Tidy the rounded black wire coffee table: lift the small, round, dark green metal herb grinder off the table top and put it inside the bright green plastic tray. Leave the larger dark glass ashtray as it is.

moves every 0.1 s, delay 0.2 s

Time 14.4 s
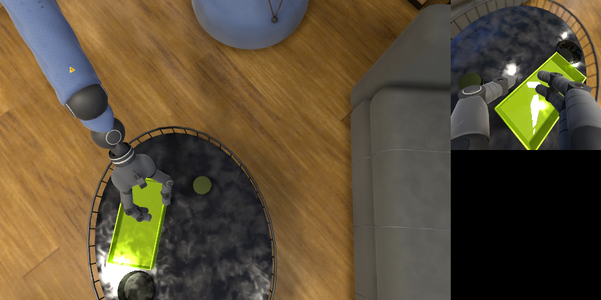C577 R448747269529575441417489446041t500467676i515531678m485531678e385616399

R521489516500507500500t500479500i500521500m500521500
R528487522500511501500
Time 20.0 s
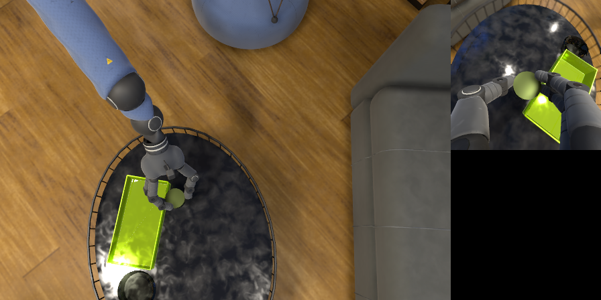C577 R460747273520576438410488458043t500466676i515526676m485538679e391615395

R462500475499482500500t500508498i500499500m500487497e514497491
R467501477499485500500t500509498e521498487
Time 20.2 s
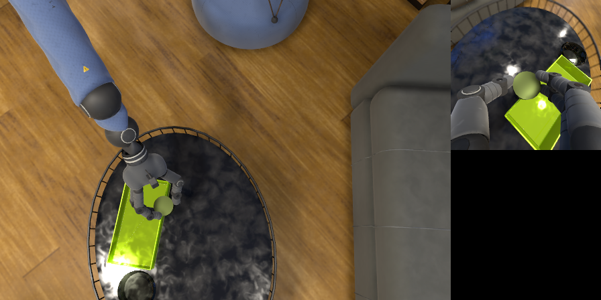C577 R452747268529576442417489445045t500465676i515528676m485537679e389615397

R472502482499489500500t500510498i500498500m500487497e519505488
R479503487500493500500i500498500e514513490
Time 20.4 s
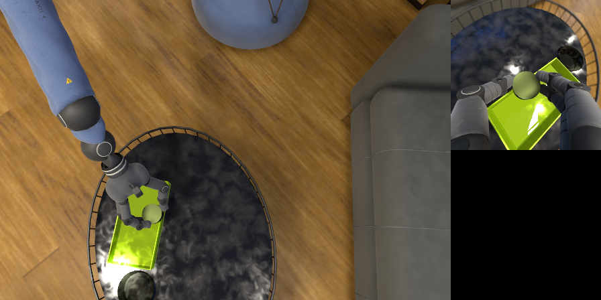C577 R444747263536576445425489435044t500465676i515528676m485537679e391614395

R485503491500496500500e510513494
R492502495499498500500t500509498m500488497
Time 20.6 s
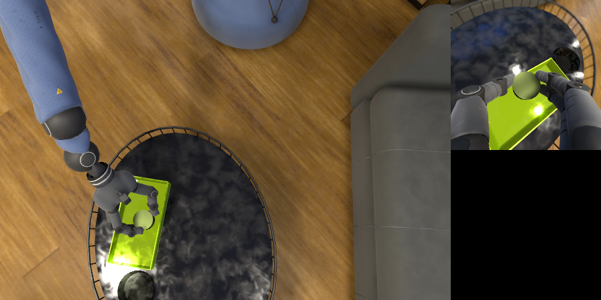C577 R439748259540576448430489430044t500465676i515527676m485537678e395614392

Rt500508498i500501500
Rm500489498
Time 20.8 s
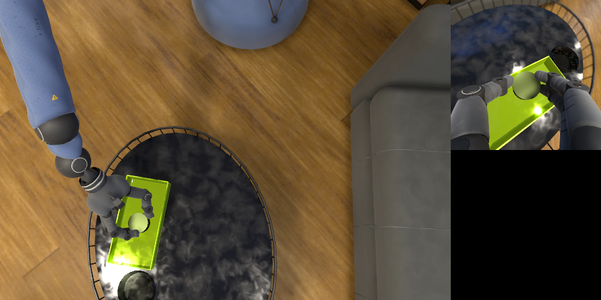C577 R436749258541576450431490428043t500466676i515526676m485537678e397616391

Rt500507499
R501498501500500501500m500488498
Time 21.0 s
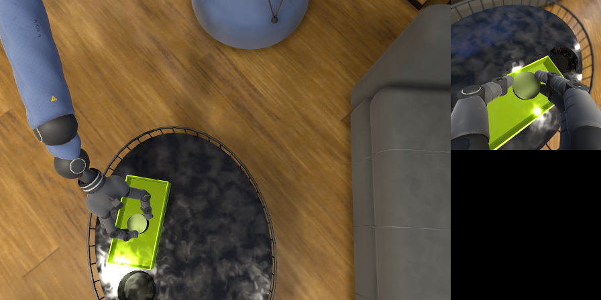C577 R436749257542575449432489428043t500466676i515526676m485537678e397617391

hold
hold
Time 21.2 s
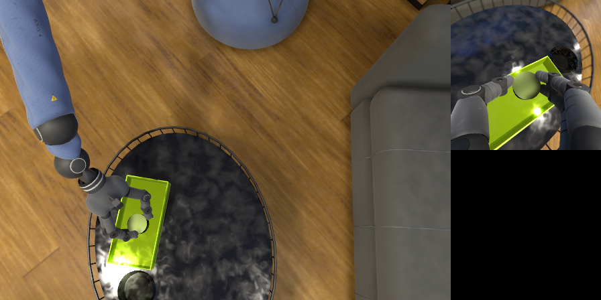C577 R436749257542575449432489428044t500465676i515527676m485537679e397617391

R501510502i500501500
R502520504
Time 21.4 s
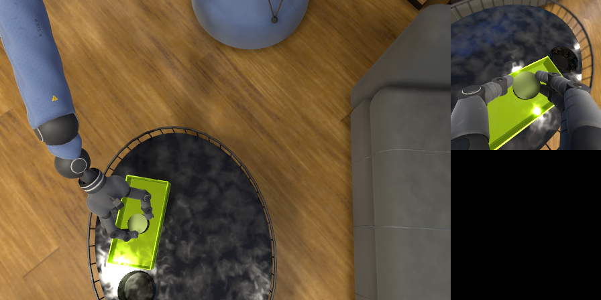C577 R436749257541576449432489428044t500465677i515527676m485537679e397616391

R502526504m500490498
R502523502
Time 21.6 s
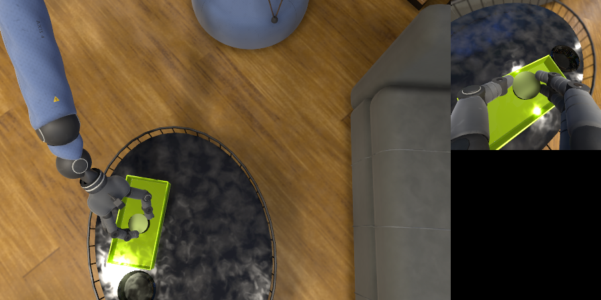C577 R436753258541576449432489428044t500465677i515527676m485537679e398617391

R502520502m500489498
R501517501
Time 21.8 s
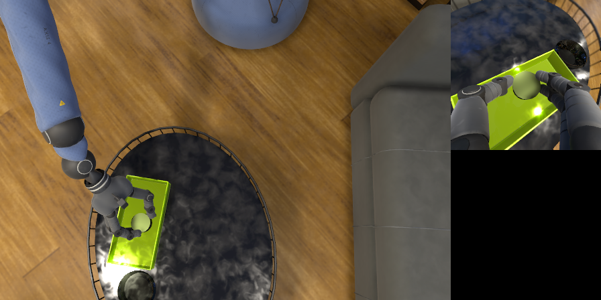C577 R436758258541576450432489428044t500465677i515527676m485537679e399622390

R501511501
R501508501
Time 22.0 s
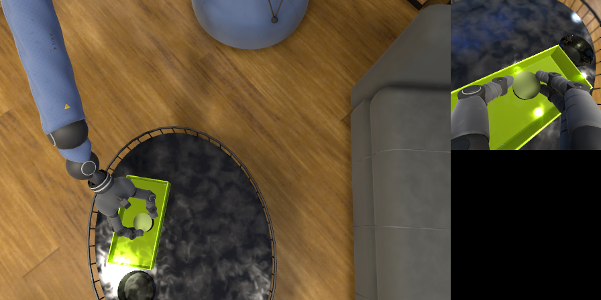C577 R436763258541576449432489428044t500465677i515527676m485537679e400626390

R500503500
hold
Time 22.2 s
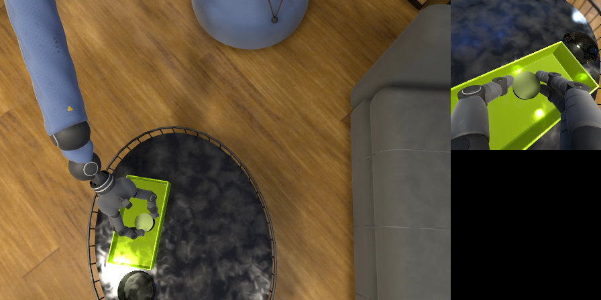C577 R437766259541576449432489428044t500465677i515528676m485537679e401629389

hold
Rt500505499m500492499
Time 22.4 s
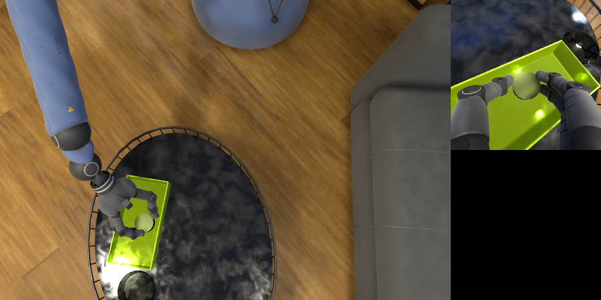C577 R437766258541576449432489428044t500465677i515528676m485537679e401630389

R501499501t500502500m500497500
Rt500499500i500501500m500501500
Rt500498500i500502500m500502500
Rt500496500i500504500m500503500
Rt500496500i500505500m500504500
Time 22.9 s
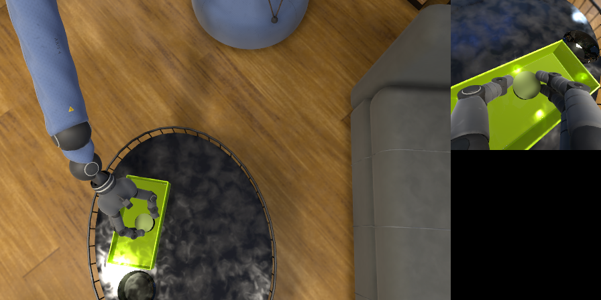C577 R437766258541576449432488428046t500464677i515528676m485538679e401629389

Rt500492500i500512501m500507500
Ri500511501m500504499
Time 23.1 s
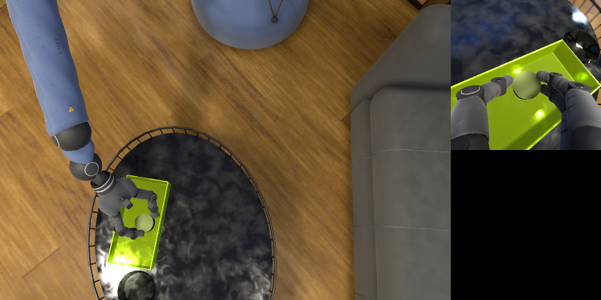C577 R437766258541576449432489428050t500462677i515530676m485540679e401630389

Ri500509501m500501499
Rt500499500
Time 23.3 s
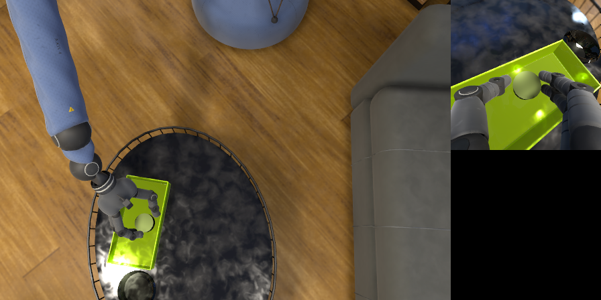C577 R437766258541576449432489428060t500458677i515536677m485544679e401630389

R500497501
R500490501
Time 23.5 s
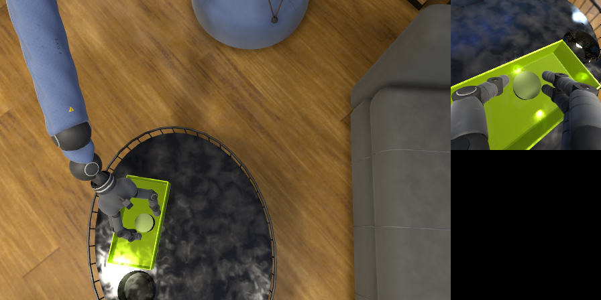C577 R437766258541576449432489428065t500455677i515541678m485544678e401630389

R500482501
R500474501
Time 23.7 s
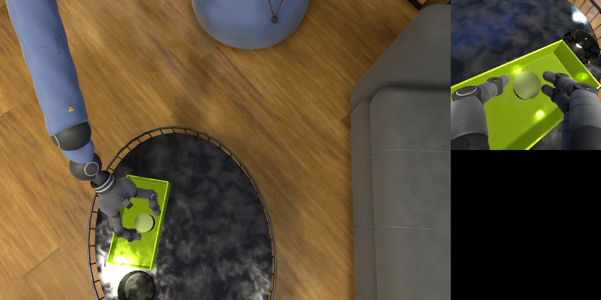C577 R437766259541576449432489428065t500455677i515542678m485544678e401629389

R500469503
R498462507500501500500
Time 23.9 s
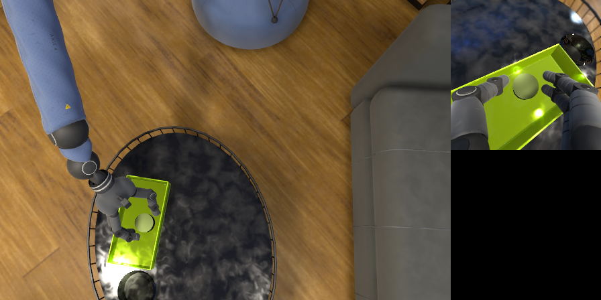C577 R436762259541576449432488428065t500455677i515542678m485544678e400627390

R496458512500502500500
R493457519501507500500
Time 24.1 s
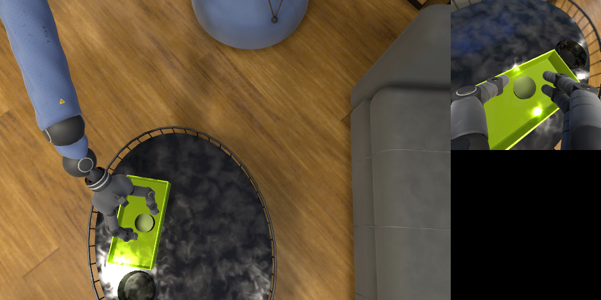C577 R436755259541576449432488428065t500455677i515542678m485544678e398621391

R491461526501511500500e467468526
R490469530501512500500e462481530
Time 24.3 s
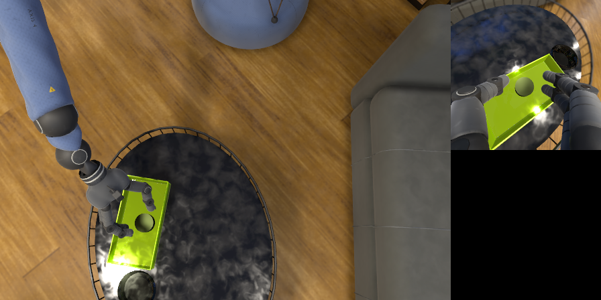C577 R435746262539575447429488430065t500455677i515542678m485544678e394613393

R490478530501510500500e465491529
R492485526500507500500e474496522
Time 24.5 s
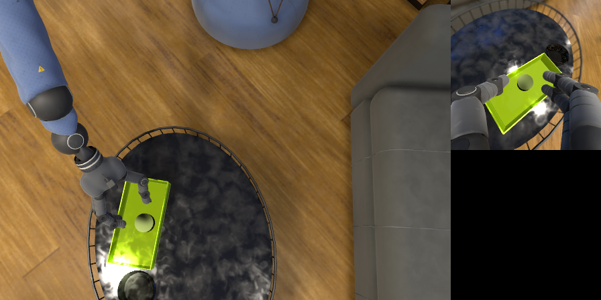C577 R433738268534575444423488437065t500455677i515542678m485544678e387604399

R494489520500505500500
R497494512
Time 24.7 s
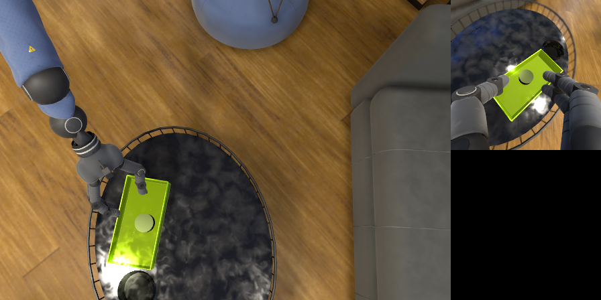C577 R431734274530575442419488443065t500455677i515542678m485544678e379602406

R500497504501501500500
hold
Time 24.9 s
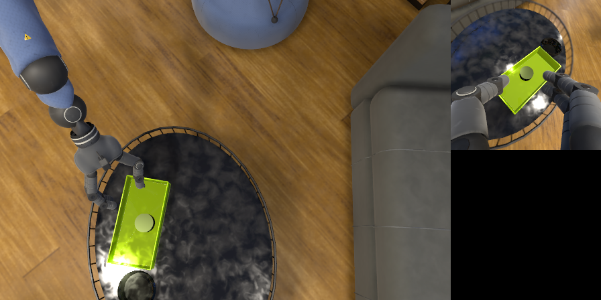C577 R430733278529575441417488445065t500455677i515542678m485544678e374600410

hold
hold
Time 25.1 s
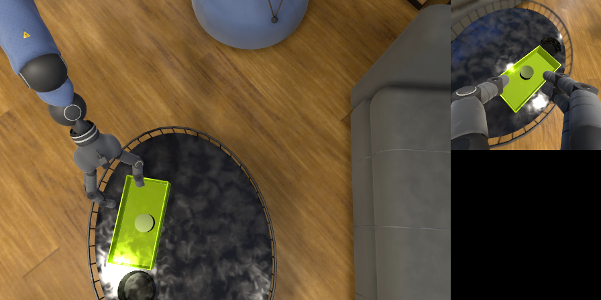C577 R430733278528576441417489446065t500455677i515542678m485544678e374600410

R500498501
hold
R499498501
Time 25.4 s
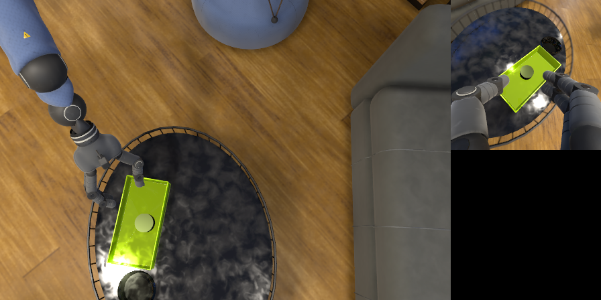C577 R429733279528576441417489446065t500455677i515542678m485544678e374600410

hold
hold
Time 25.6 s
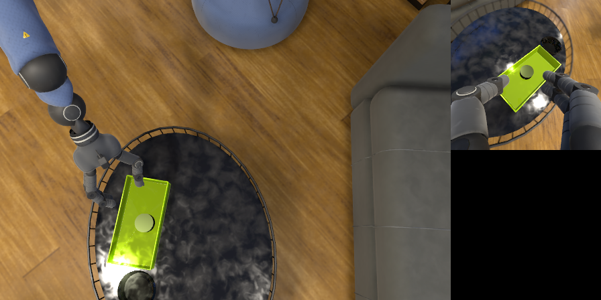C577 R429733279528576441417489446065t500455677i515542678m485544678e374600410

hold
hold
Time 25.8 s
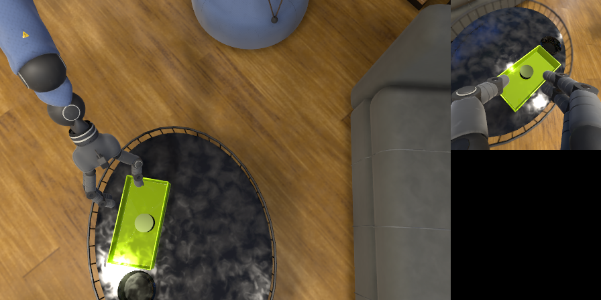C577 R429733279528576441417489446065t500455677i515542678m485544678e374600411

hold
R501498501
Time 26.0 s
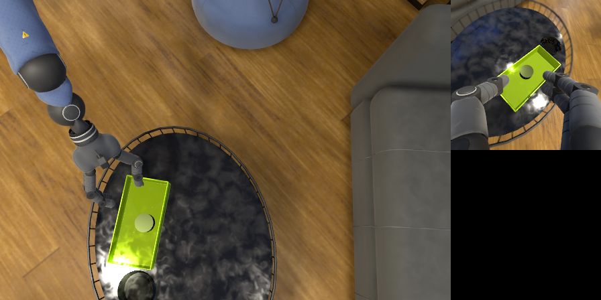C577 R429733279528576441417489446065t500455677i515542678m485544678e374600411

hold
hold
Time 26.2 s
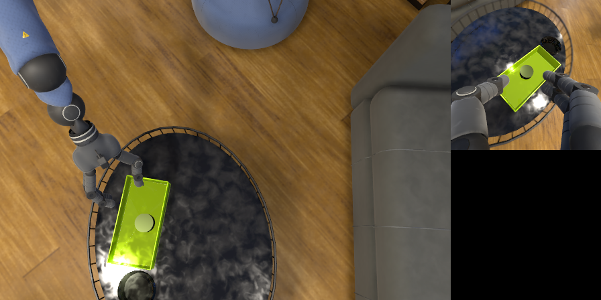C577 R429733279528576441417489446065t500455677i515542678m485544678e374600411

hold
hold
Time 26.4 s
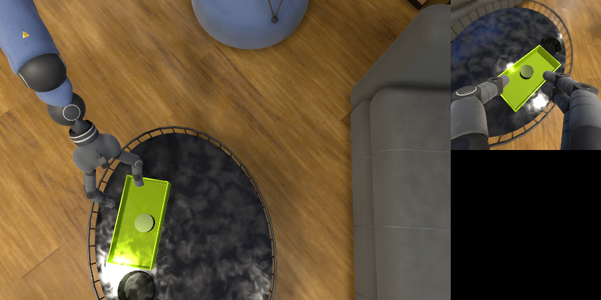C577 R429733279528576441417489446065t500455677i515542678m485544678e374599411

done
